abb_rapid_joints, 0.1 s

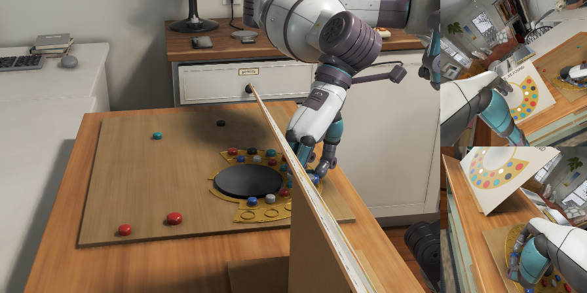R joints 130 15 -88 117 59 -77 70, 600 222 27, 0 0 -100, 82 57 0, 5, tips 25 39 134, 27 73 136, 9 55 82. L joints 42 87 45 115 93 -103 24, 507 527 321, 0 0 -100, -100 0 0, 119, tips 21 14 152, 30 -130 154, 6 -130 154. Torso joints 268. Base. Camera 859 1009 479, -11 -90 -43, -99 13 -2
T_ROB_R: MoveAbsJ [129.7,15.0,-88.5,116.5,59.2,-76.7,70.5], vmax, fine, tool0;
T_ROB_R: g_MoveTo 4.7;
T_ROB_R: Set_thumb [24.6,38.6,133.6];
T_ROB_R: Set_index [26.8,72.6,135.7];
T_ROB_R: Set_middle [8.9,54.7,82.3];
T_ROB_L: MoveAbsJ [41.7,87.0,45.0,115.5,93.4,-102.8,24.0], vmax, fine, tool0;
T_ROB_L: g_MoveTo 119.0;
T_ROB_L: Set_thumb [21.4,13.5,151.9];
T_ROB_L: Set_index [29.9,-129.6,153.6];
T_ROB_L: Set_middle [5.8,-130.1,154.5];
Set_torso [268.4];
Set_base [0.0,0.0,0.0];

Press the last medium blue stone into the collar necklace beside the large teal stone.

T_ROB_R: MoveAbsJ [129.7,15.0,-88.5,116.6,59.1,-77.0,70.8], vmax, fine, tool0;
T_ROB_R: g_MoveTo 0.0;
T_ROB_R: Set_thumb [25.0,41.6,132.5];
T_ROB_R: Set_index [26.9,69.4,133.8];
T_ROB_R: Set_middle [8.9,54.6,83.5];
